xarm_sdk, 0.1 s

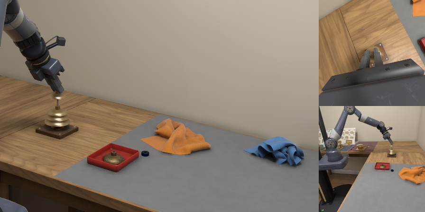R 682 73 951, 52 -21 -83, -38 -92 0, 15. Base. Camera -688 -541 1403, 93 19 -31, 22 -97 8
arm.set_servo_cartesian([682.3, 72.8, 951.2, -179.8, -34.3, -22.5])
arm.set_gripper_position(114)
base.move(0.0, 0.0, 0.0)

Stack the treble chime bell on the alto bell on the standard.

arm.set_servo_cartesian([682.7, 72.6, 948.8, -179.8, -34.4, -22.6])
arm.set_gripper_position(0)
base.move(0.2, 0.0, 0.0)
